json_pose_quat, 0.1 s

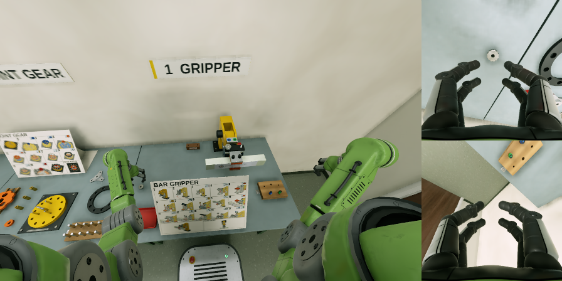R 353 -519 1065, 22 -26 -94, 77 64 0, 24, tips 19 -20 147, 18 20 147, -18 20 147, -18 -20 146. L 524 398 818, 5 1 -100, -32 95 -1, 42, tips 19 29 146, 18 -29 146, -18 -28 146, -18 29 146. Base. Camera 111 -6 1611, 65 -6 -76, -9 -100 0
{"right": {"position": [0.353, -0.519, 1.065], "rotation": [0.158, 0.416, 0.893, -0.073], "gripper": 0.024, "thumb": [0.019, -0.020, 0.147], "index": [0.018, 0.020, 0.147], "middle": [-0.018, 0.020, 0.147], "ring": [-0.018, -0.020, 0.146]}, "left": {"position": [0.524, 0.398, 0.818], "rotation": [0.028, -0.163, 0.986, 0.002], "gripper": 0.042, "thumb": [0.019, 0.029, 0.146], "index": [0.018, -0.029, 0.146], "middle": [-0.018, -0.028, 0.146], "ring": [-0.018, 0.029, 0.146]}, "base": [0.000, 0.000, 0.000]}

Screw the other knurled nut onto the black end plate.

{"right": {"index": [0.018, 0.021, 0.147], "middle": [-0.018, 0.020, 0.146]}, "left": {"position": [0.524, 0.404, 0.805], "rotation": [0.032, -0.172, 0.985, 0.005], "ring": [-0.018, 0.028, 0.146]}}
